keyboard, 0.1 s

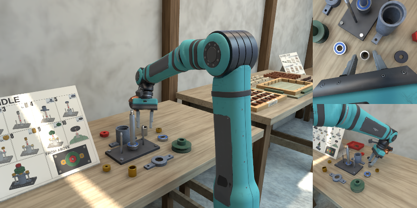R -54 444 1064, -3 89 -46, -100 0 6, 46. Base. Camera 489, 0 31 95, 100 0 0

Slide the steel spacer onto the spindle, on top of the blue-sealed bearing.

> x40
